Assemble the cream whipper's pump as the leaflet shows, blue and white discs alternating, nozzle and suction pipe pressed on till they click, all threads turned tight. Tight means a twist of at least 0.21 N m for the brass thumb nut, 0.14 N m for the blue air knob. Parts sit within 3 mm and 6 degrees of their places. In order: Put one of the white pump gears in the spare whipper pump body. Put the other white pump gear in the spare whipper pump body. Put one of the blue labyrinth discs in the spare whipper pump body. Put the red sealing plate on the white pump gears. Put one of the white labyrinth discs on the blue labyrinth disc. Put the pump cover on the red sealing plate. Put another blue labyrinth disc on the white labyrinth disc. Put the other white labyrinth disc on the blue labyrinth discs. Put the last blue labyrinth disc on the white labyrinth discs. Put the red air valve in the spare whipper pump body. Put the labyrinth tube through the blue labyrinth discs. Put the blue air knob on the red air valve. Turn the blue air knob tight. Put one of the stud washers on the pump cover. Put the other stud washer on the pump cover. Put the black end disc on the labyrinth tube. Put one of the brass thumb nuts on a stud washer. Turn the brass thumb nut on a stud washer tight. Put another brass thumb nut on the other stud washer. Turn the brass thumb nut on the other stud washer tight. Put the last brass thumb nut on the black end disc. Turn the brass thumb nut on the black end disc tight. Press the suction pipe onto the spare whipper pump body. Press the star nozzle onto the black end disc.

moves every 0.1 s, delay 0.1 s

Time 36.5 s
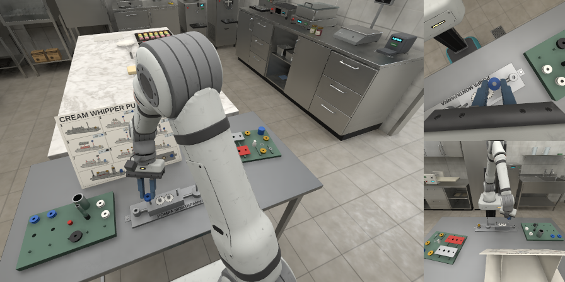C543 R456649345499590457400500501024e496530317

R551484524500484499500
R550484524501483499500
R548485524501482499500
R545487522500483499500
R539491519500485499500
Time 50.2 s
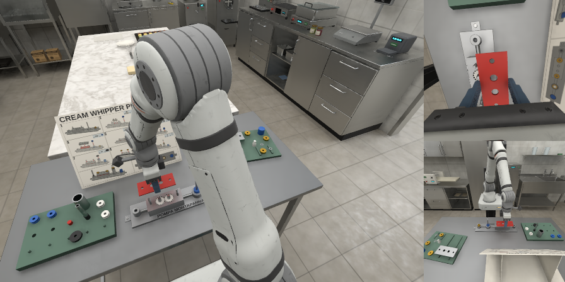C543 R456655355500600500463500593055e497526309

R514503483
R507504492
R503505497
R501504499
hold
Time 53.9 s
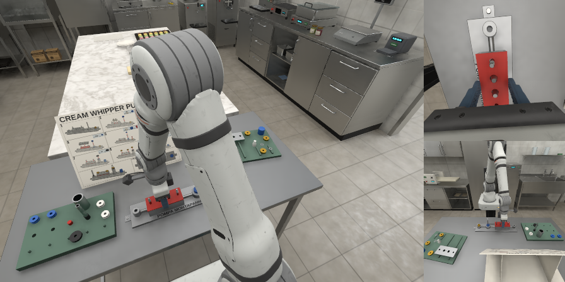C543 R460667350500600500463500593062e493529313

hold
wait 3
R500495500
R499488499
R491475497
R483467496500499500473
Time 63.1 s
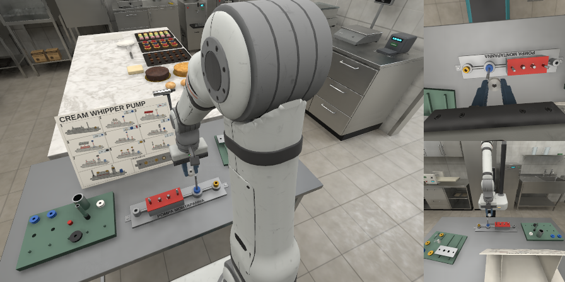C543 R488641361499600499407499464024e516519299

R503507502
R500505500
hold
hold
hold
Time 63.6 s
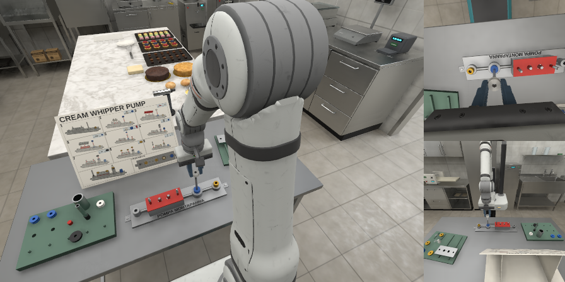C543 R489643362500600500407500464024e516519301

R500501500
R500503501
R500505501
R500505500
R500505500
R500505500
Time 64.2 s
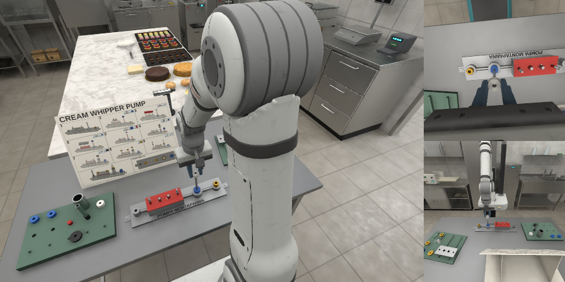C543 R489645362500600500407500464024e515520302

R500506500
R500506500
R500505499
R500505500
R500505500
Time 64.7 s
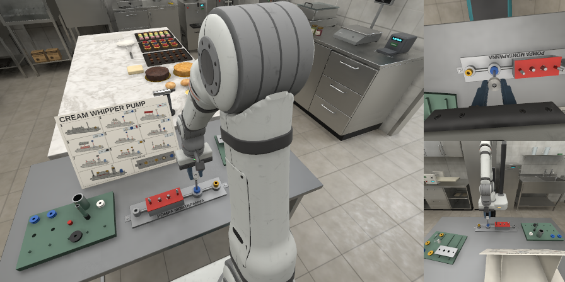C543 R489648362500600500407500464024e514520304

R500505500
R500505500
R500506500
R500506500
R500505500
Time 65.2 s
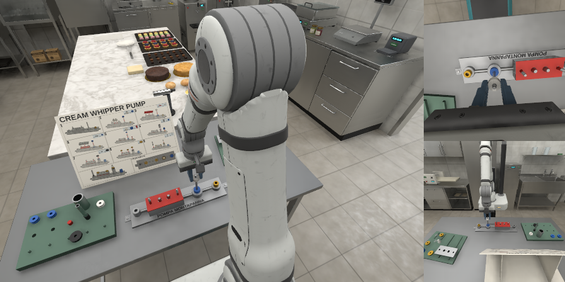C543 R489651362500600500407500464024e513521307

R500505500
R501505500
R501504500
R500502499
hold
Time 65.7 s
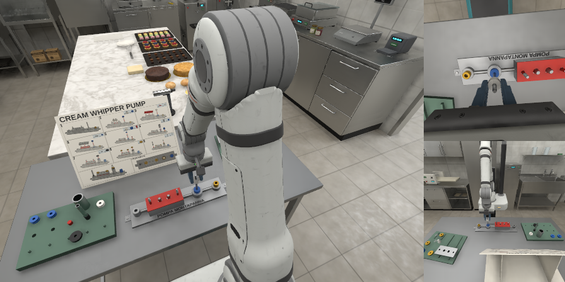C543 R490654362500600500407500464024e513522308

hold
hold
R500511500
R500522499
R500525500
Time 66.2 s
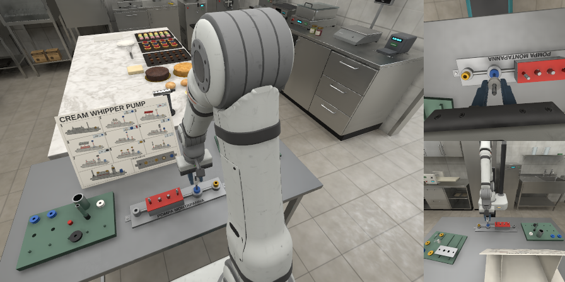C543 R489658362500600500407500464024e511523312

R500520500
R501513499
R500509500
R500507500
R500506499
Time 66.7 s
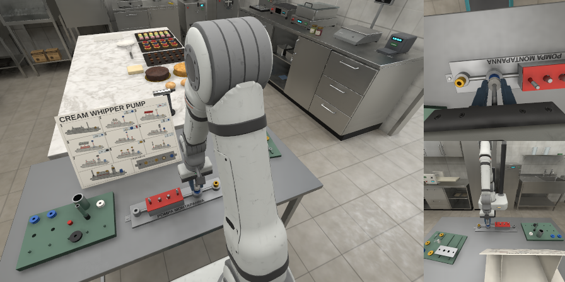C543 R489665362500600500407500464024e509526318

hold
R500501500
hold
hold
R500500500500500500511
hold
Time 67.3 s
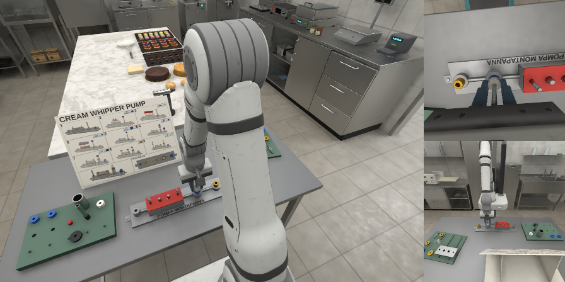C543 R489666362500600500407500464024e508527319

hold
hold
hold
hold
R501493499
R502486501500501500533
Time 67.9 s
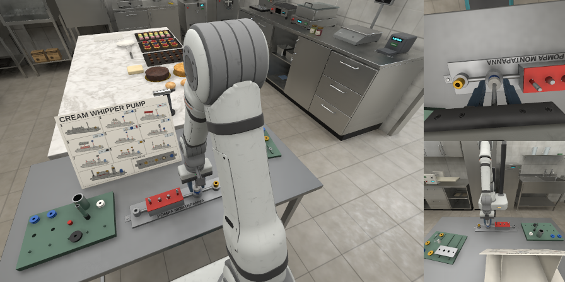C543 R490666362500600500407500464035e509527318

R506484512501503500500
R511487523500507500500
R513492526500513500500
R511496523500517500500
R510498521500519500500
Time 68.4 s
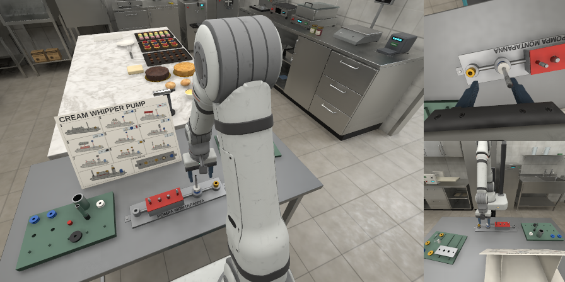C543 R494660371500600500402500480068e512526318

R511499523500520500500
R513500526500520500500
R514500528500520500500
R515500529500520500500
R515500530500520499500
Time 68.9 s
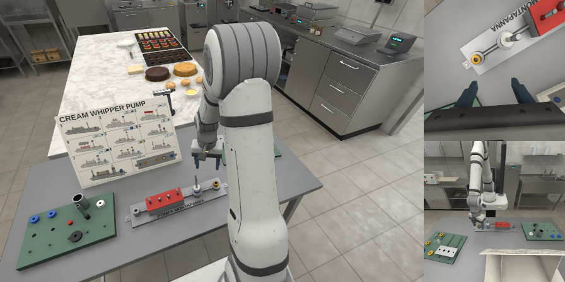C543 R501660385500600499401500516068e515530326

R515500530501519499500
R514500530501519500500
R515500530500520500500
R515500530500520500500
R515500530500520500500
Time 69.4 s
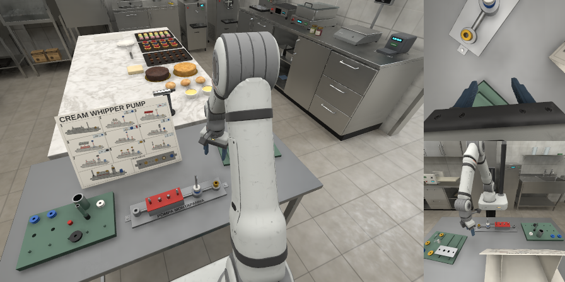C543 R509660401500600499413500550068e518535335

R515500530501520500500
R515500530501519500500
R514500530500519500500
R514500530500520500500
R514500529500520500500
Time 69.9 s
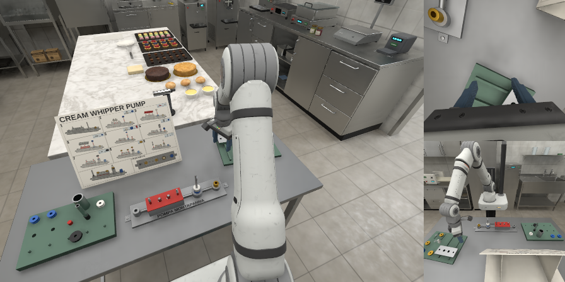C543 R516660416500600499436500577068e522543344

R514500527501520500500
R513500526501520500500
R512501524500519500500
R511501522500519500500
R511502521500517500500
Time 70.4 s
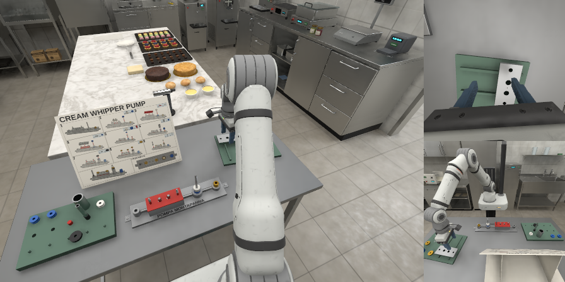C543 R523661429500600500467500594068e525551351

R511503521501514499500
R509506519500509500500
R507509515
R504507508
hold
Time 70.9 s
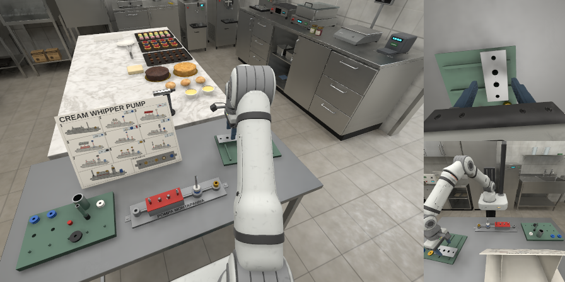C543 R527664438500600499481501598068e527558357

hold
hold
R499510500
R498518500501499499500
R499521500
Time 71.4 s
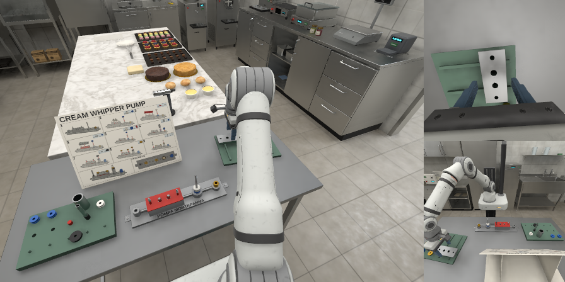C543 R527668438500600500480500598068e527560358

R499516500500499500500
R500510499
hold
hold
R500499500500500500480
hold
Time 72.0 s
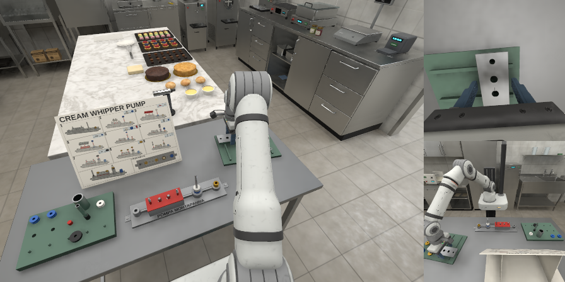C543 R526672438500600500479500598068e527562360

hold
hold
hold
hold
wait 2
R500494500500500500490
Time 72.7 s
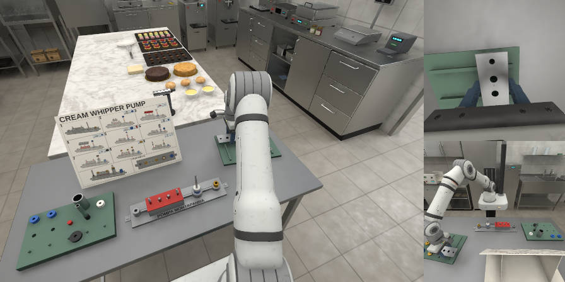C543 R526672438500600500479500598056e527562360

R498487498
R487481487
R474480474500499500500
R463483466500498500500
R459486463500497500500
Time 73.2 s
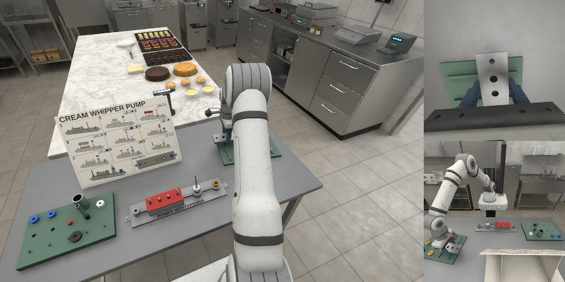C543 R517665429500600500478500598055e522552353

R459490461500497500500
R459490460500497500500
R458491460
R458491461499498500500
R458491461499497500500
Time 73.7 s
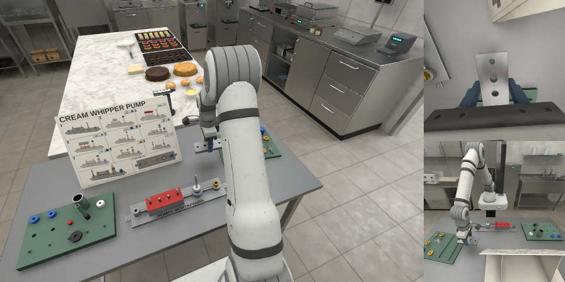C543 R495660409501600500474500596055e512540340

R458490461500497501500
R458490460500497501500
R459491460
R459491461499497500500
R458491461499497500500
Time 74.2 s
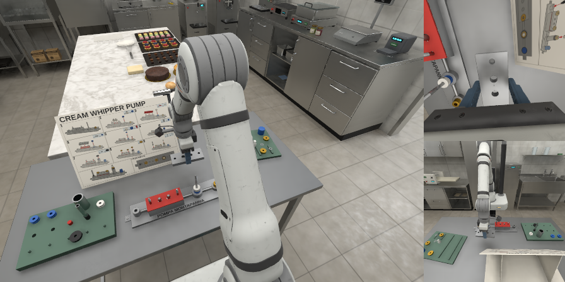C543 R474656388500600500469500595055e503533326

R458491461500497500500
R458491461500497500500
R459493462500497501500
R462495465
R473501475499499500500
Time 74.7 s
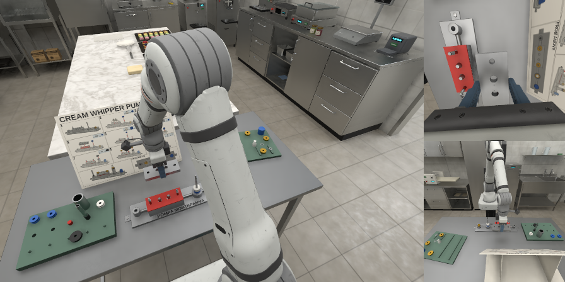C543 R452652369500600501464499593055e495529315

R484505485499499500500
R493505494
R498502498
hold
hold
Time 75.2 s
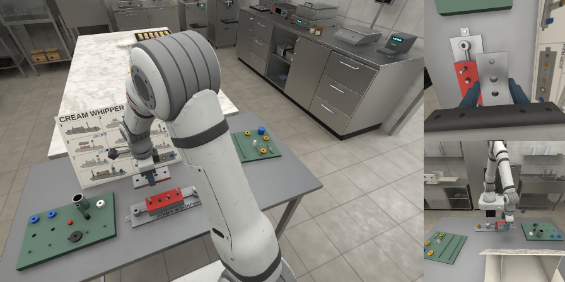C543 R448654365500600500463500593055e492530315

R508499492
R516499481
R523498472
R525499469
R521501474
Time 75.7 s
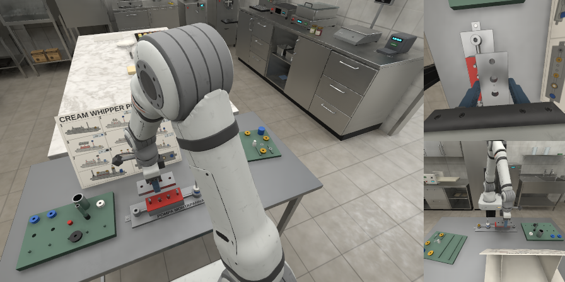C543 R456654355500600500463500593055e498525308

R514502483
R506504492
R502505497
hold
R500501500
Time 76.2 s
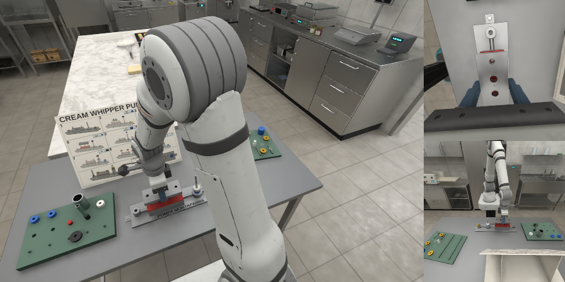C543 R460656350500600500463500593055e499524306

hold
hold
hold
R501501500
R501503499
R500504499
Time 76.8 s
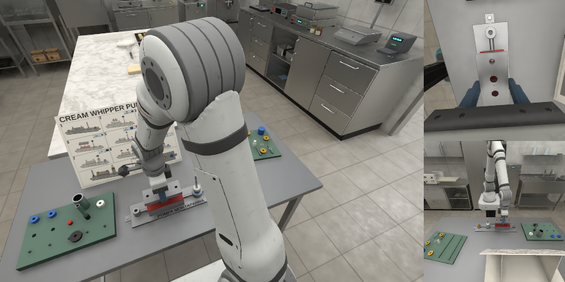C543 R460657350500600500463500593055e498525307

R500504500
R500504500
R500505500
R500505500
R500505500
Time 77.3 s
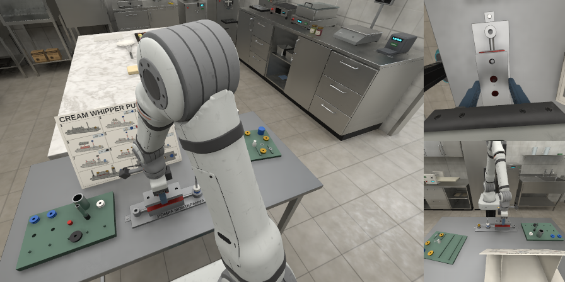C543 R460660350500600500463500593055e497526309

R500504500
R500504499
R500504499
R501505500
R500499500
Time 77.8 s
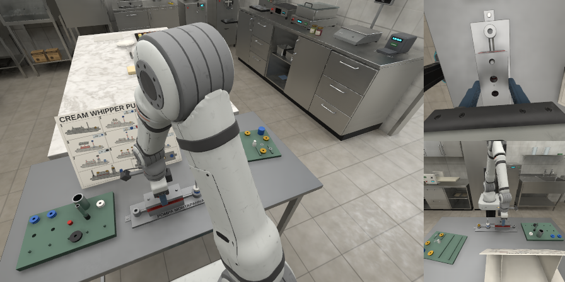C543 R460662350500600500463500593055e496527310

hold
hold
hold
hold
hold
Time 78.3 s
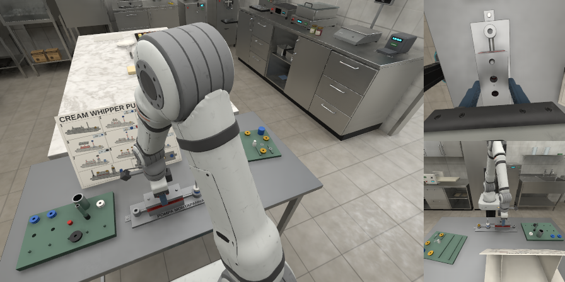C543 R460662350500600500463500593055e496526310

hold
hold
R501500499500499500500
R501500500
R500501500
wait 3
